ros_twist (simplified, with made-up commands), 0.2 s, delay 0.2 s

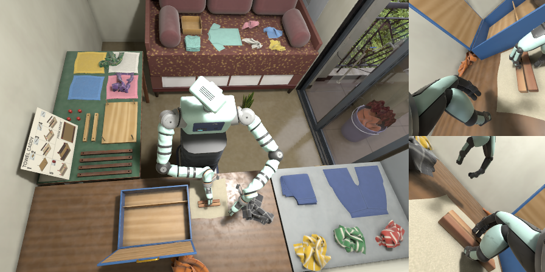R 477 2 28, 34 0 -94, 94 -2 34, 30, tips 12 18 104, 18 61 106, 4 61 105. L 559 135 112, 0 0 -100, -71 71 0, 36, tips 13 -15 105, 18 -64 105, 4 -64 105. Base. Camera 760 -206 1580, -44 13 -89, 10 99 9

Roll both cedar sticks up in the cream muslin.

right_twist: {linear: {x: 0.023, y: -0.026, z: 0.090}, angular: {x: -0.05, y: 0.28, z: 0.28}}
right_gripper: {position: 0.031}
right_thumb: {thumb_x: 0.000, thumb_y: 0.000, thumb_z: 0.000}
right_index: {index_x: 0.000, index_y: 0.000, index_z: 0.000}
right_middle: {middle_x: 0.000, middle_y: 0.000, middle_z: 0.000}
left_twist: {linear: {x: 0.008, y: -0.020, z: -0.038}, angular: {x: 0.00, y: 0.00, z: 0.00}}
left_gripper: {position: 0.022}
left_thumb: {thumb_x: 0.003, thumb_y: -0.024, thumb_z: -0.005}
left_index: {index_x: 0.000, index_y: 0.013, index_z: -0.003}
left_middle: {middle_x: 0.000, middle_y: 0.008, middle_z: 0.000}
cmd_vel: {linear: {x: 0.000, y: 0.000}, angular: {z: 0.00}}
